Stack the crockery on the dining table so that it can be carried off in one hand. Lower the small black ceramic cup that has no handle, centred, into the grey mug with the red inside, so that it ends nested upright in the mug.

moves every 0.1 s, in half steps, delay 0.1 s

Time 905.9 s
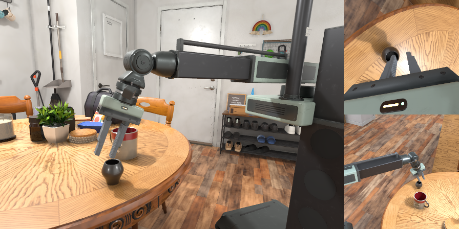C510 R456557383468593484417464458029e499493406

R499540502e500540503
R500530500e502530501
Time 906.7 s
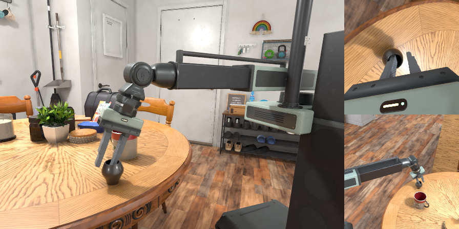C510 R456562383468593484417464458029e499499406

hold
hold
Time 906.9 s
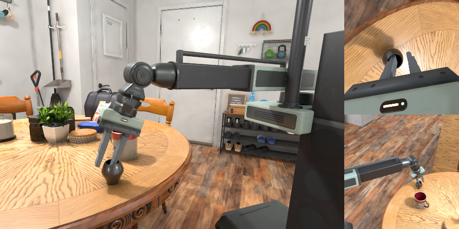C510 R456562383468593484416464458007e499499406

hold
hold
hold
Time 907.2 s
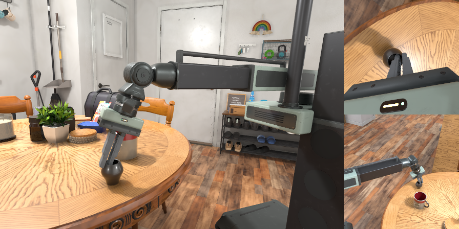C510 R456562383468593484417464458007e499499406

hold
R499498502
R499490502e500492503
R500476500e500478503
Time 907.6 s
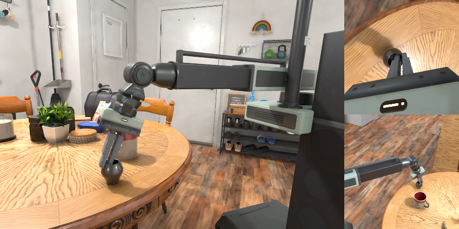C510 R455560383468593484417464458007e499498406

R500462500e500464503
R500448500e506458505
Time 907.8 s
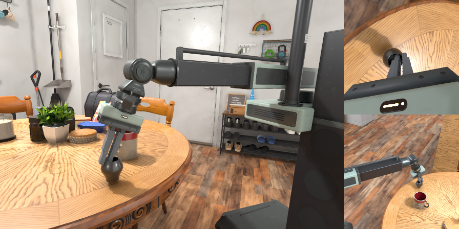C510 R455556383468593484417464458007e499495406

R502438501e511454509
R502440501e508456506
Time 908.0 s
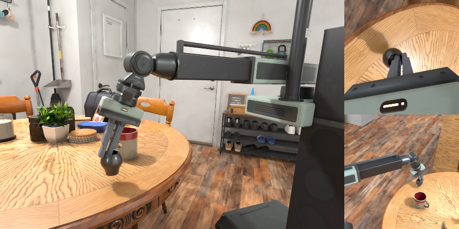C510 R456552383466593483417463459007e500490407

R500444500e503456502
R500444500e499456502
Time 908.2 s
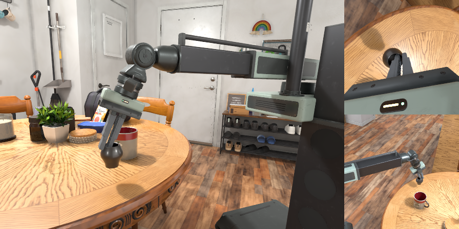C510 R455547383466593483417462459007e500485407

R500444500e502456501
R500444500e503456502
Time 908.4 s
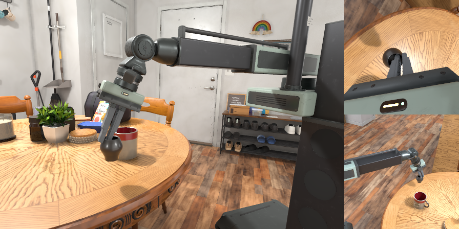C510 R456542383466593483417462459007e500480407

R500446500e499456502
R500454500e496454499
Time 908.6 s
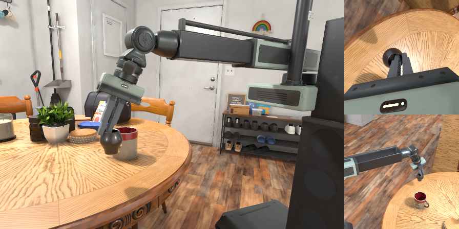C510 R456536383467593483417463459007e500475407

R500468500e494466498
R500486500e497486500
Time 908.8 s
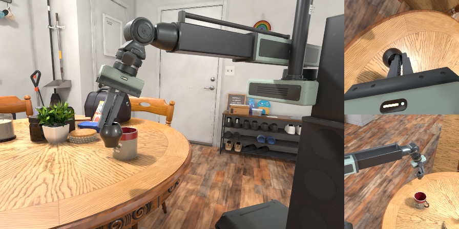C510 R455533383468593484417464458007e499470406

Re500500503
hold
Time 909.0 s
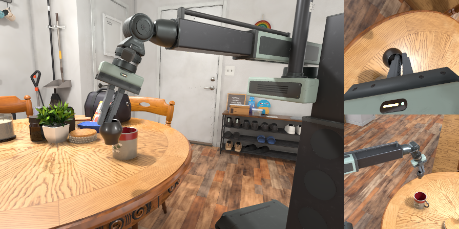C510 R456533383468593484417464458007e499470406

hold
R499500527500502500500
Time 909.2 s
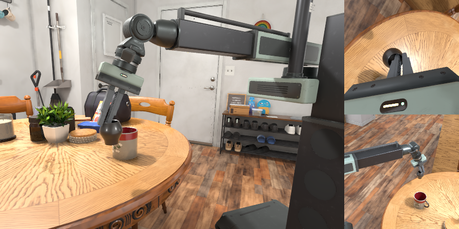C510 R456533383468593484417464458007e499470406

R497500559500504500500
R496500589498508499500
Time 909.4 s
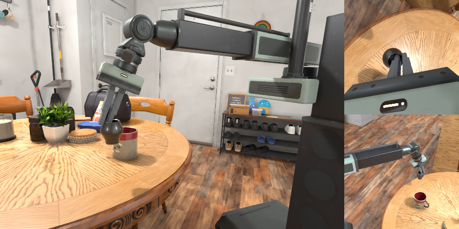C510 R455533389468593484416464459007e499470411

R496500604500510500500
R496500609500510500500
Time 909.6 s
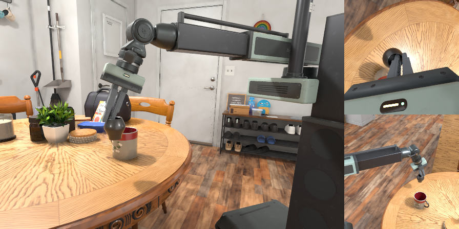C510 R455533400467593485414464463007e499470420

R496500612501510498500
R494502610501510498500
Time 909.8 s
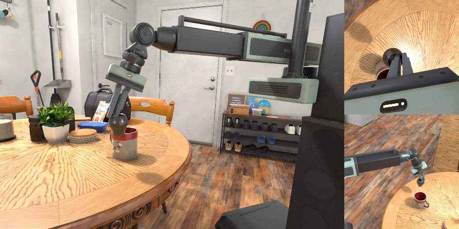C510 R454533412467593486413464466007e500470430

R496502609501510498500
R497500587503508500500
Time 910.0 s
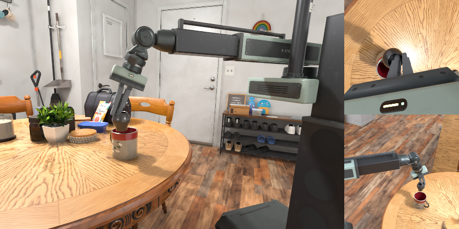C510 R454533423467594487412465469007e499470440

R499500563502506501500
R498500534
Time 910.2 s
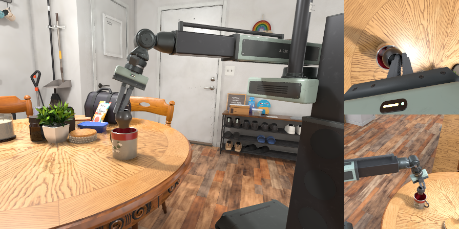C510 R453533431466593489411465471007e500470445

hold
hold
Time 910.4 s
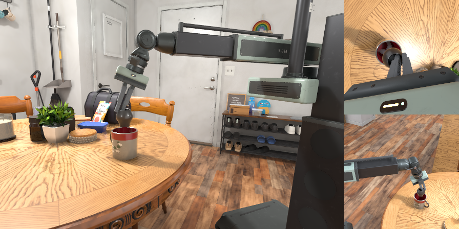C510 R453533432466593489411464471007e500470447

hold
R504500498500502500500
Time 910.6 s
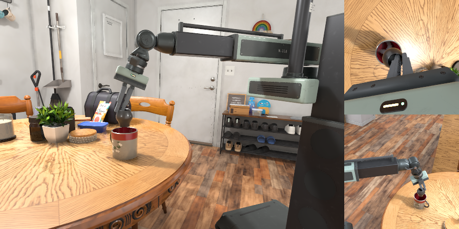C510 R453533432466594489411465471007e500470447

R504500498501502498500
R504500498
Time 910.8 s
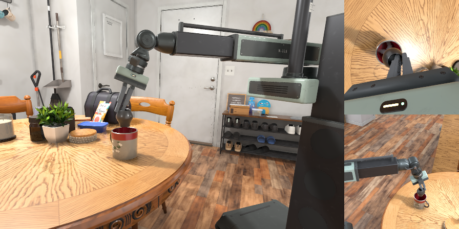C510 R454533432466594489411465472007e500470446

R501500498
hold
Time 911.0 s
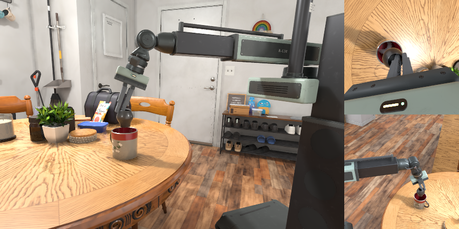C510 R454533432467594490411465472007e500470446

hold
R500504500
R500514500e502516501
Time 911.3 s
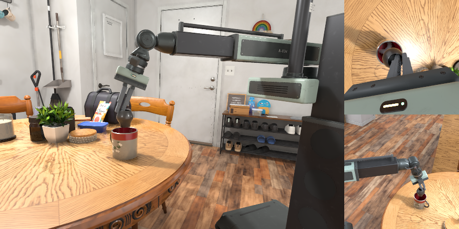C510 R454533432467594490411465472007e500470446

R500530500e502530501
R500544500e498540499
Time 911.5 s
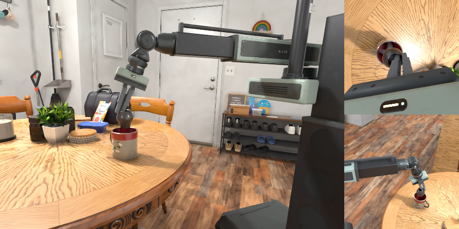C510 R454536432467594490411465472007e500473446

R500556500e494546498
R500556500e494546498
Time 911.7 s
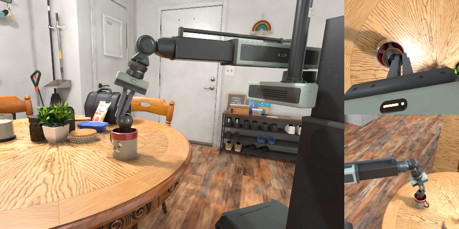C510 R454540432467594490410466472007e499478445

R500554500e497544500
R502554501e500544500
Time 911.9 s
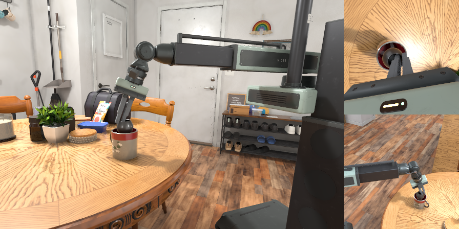C510 R454545432468594490410467471007e499483445

R500554500e500544500
R500554500e500544500
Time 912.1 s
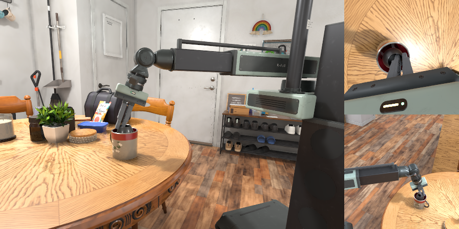C510 R454552432468594490410467471007e499488445

R500552500e502544501
R500542500e508544503
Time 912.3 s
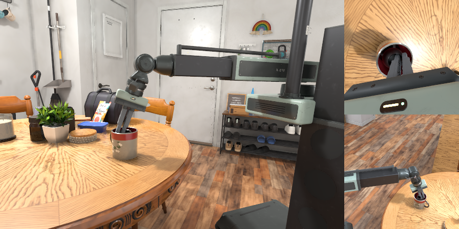C510 R454557432468594490410467471007e499493445

R500528500e508532503
hold
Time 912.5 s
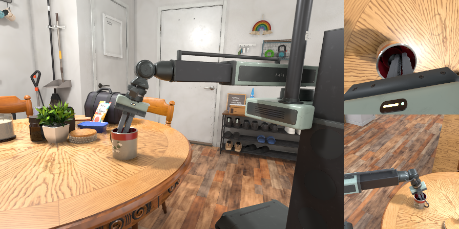C510 R454560432467594490411465472007e500497446

hold
hold
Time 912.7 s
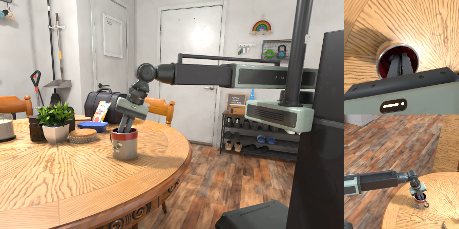C510 R454560432467594489411465472007e500497446

hold
R500500500500500500510
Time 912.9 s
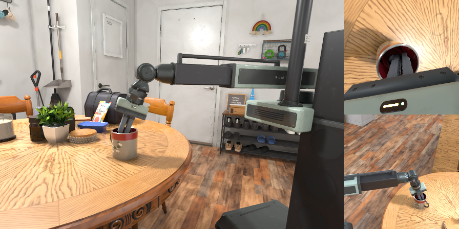C510 R454560432467594490411465472007e500497446

R500500500500500500506
hold
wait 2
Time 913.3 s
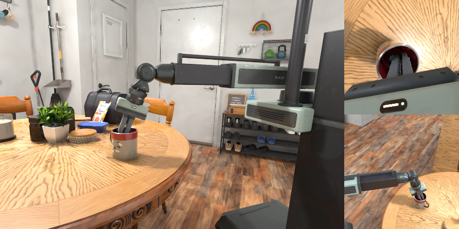C510 R454560432467594490411465472013e500497446

hold
R500500500500500500504
R502500501
R503500502
hold
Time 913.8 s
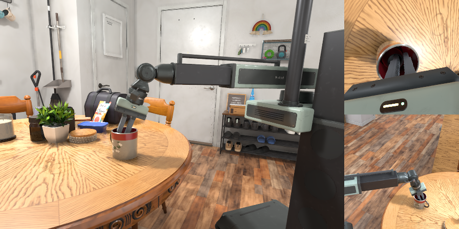C510 R454560432467594490411465472017e500497446

hold
hold
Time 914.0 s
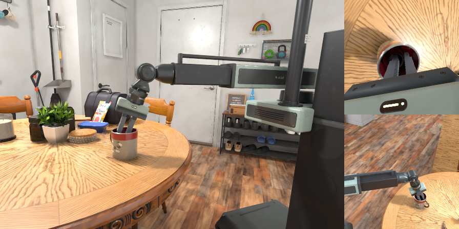C510 R454560432467594490411465472017e500497446

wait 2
R501498498
R501488498e503488500
R500472500e502474501
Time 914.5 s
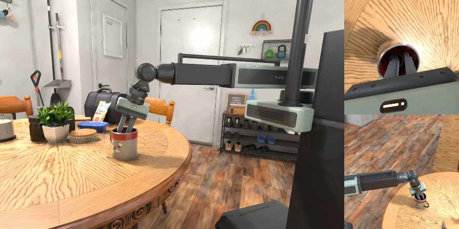C510 R454559432467594490411465472017e501496446

R500456500e503460502
R500446500e508454503
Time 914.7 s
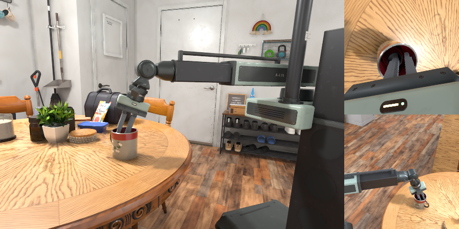C510 R454554432466594489411465472017e501492446

R500440500e510454503
R502442501e508456503
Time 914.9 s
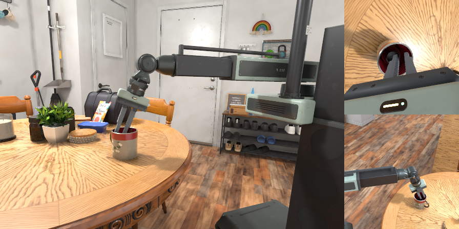C510 R454550432466593489411464472017e501487446

R500444500e504456501
R500446500e502456501
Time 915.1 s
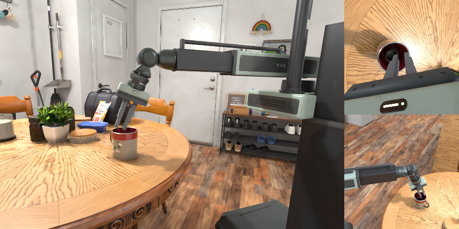C510 R454544432465593489411464472017e502482446

R500446500e502456501
R500444500e502454501
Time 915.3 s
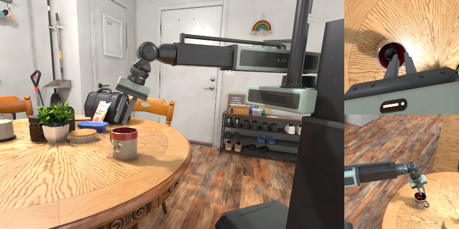C510 R455538432465593489411464472017e502477446

R500448500e500456500
R500458500e494456498
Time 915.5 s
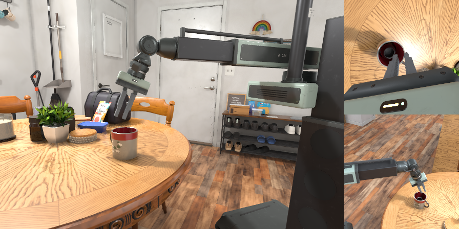C510 R454534432466593489411464472017e501472446

R500474500e494472498
hold
